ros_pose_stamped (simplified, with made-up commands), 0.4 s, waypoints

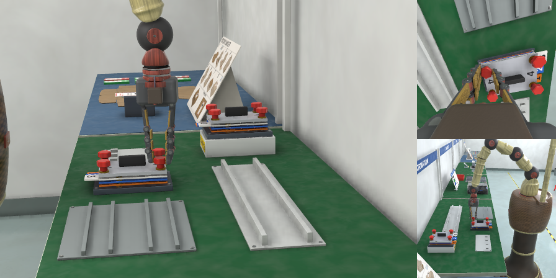R 544 15 885, 0 2 -100, -98 19 0, 29. Base. Camera 469 -1563 1277, 12 97 -22, 99 -12 -2
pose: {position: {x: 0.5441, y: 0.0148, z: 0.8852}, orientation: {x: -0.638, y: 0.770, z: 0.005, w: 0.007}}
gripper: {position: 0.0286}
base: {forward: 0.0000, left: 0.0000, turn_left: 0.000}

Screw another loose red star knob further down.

pose: {position: {x: 0.5453, y: 0.0146, z: 0.8853}, orientation: {x: -0.266, y: 0.964, z: 0.001, w: 0.007}}
gripper: {position: 0.0188}
base: {forward: 0.0001, left: 0.0000, turn_left: 0.000}
